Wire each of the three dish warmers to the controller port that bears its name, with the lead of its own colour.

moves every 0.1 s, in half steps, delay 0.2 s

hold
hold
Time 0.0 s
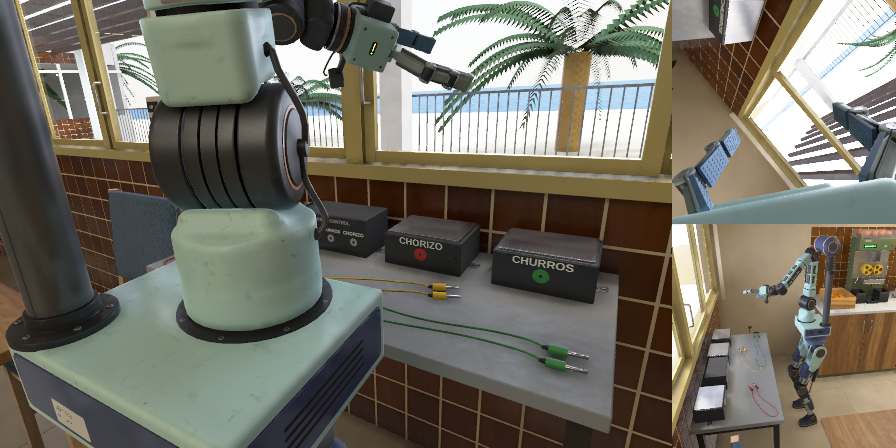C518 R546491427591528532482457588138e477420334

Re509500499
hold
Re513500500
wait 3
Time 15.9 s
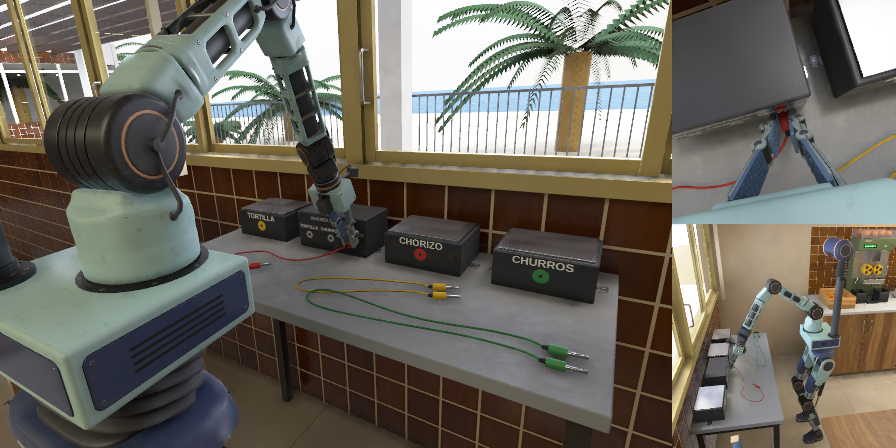C518 R502594507524591533582499443014e472459434

R524490536510502495500
hold
hold
R513494517505502498500
R503498503500504500500
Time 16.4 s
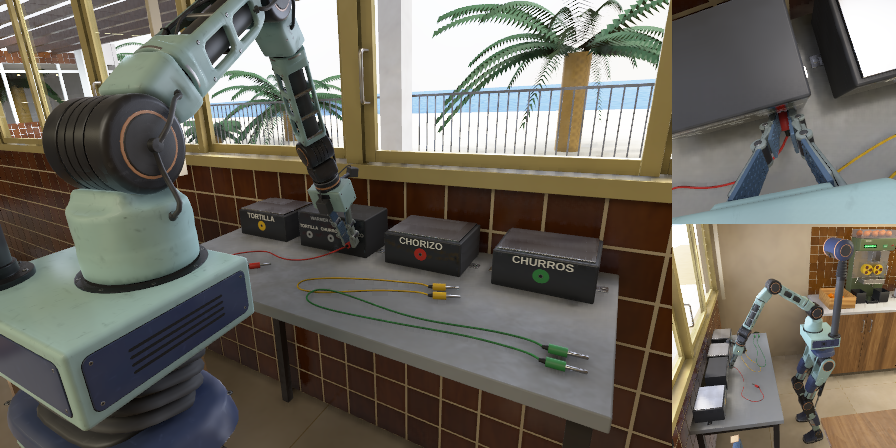C518 R502594507524591533582499443014e472460434

R500500500
hold
R502500501500502500500
hold
hold
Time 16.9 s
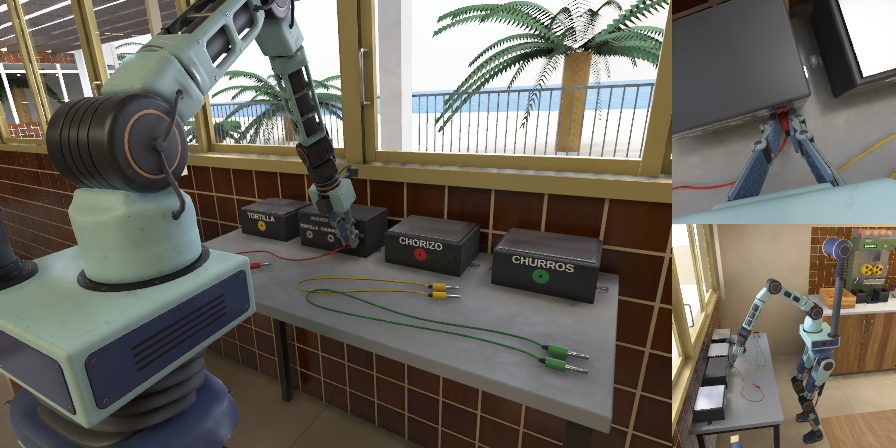C518 R502594507524591533582499443014e471459434

R500500500500502500513
hold
R500500500
hold
hold
R494500498
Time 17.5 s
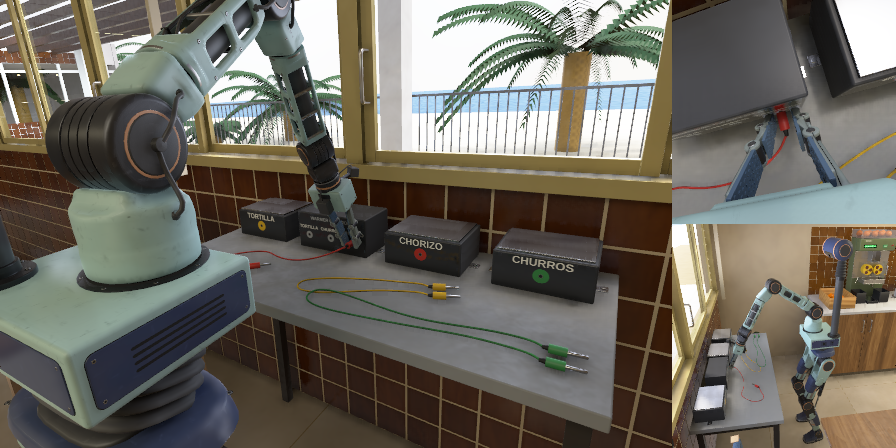C518 R503594506524591533582499443027e471459434

R492500493
R494500492
hold
R498502499
R498502499499500502472
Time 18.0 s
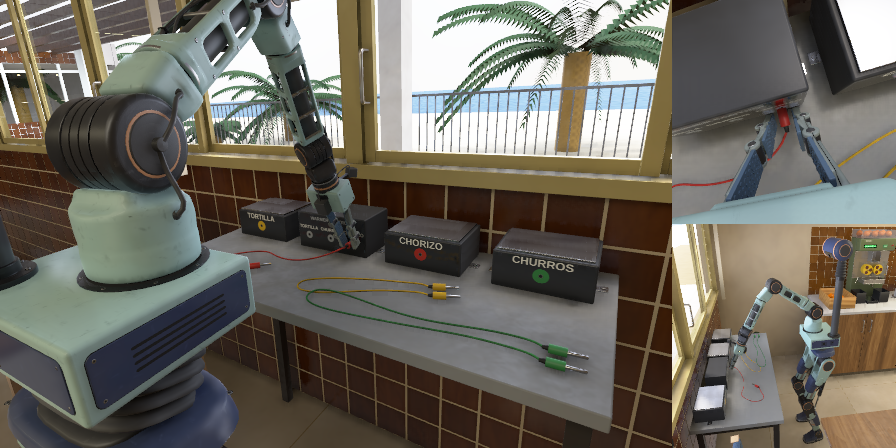C518 R502594506524591533582499443028e469458434

hold
hold
hold
hold
hold
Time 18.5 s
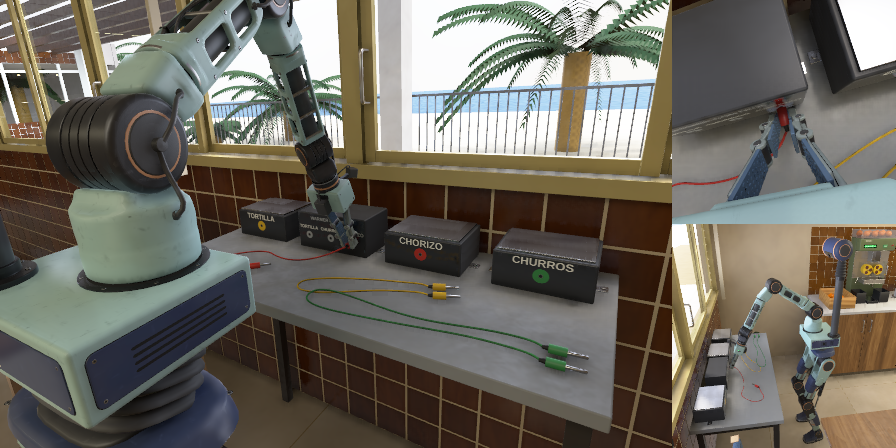C518 R501594505523592533582500443015e470458434

hold
hold
R504498506501500498500
R507496511503500497500
R511496517
R514494522505500498500
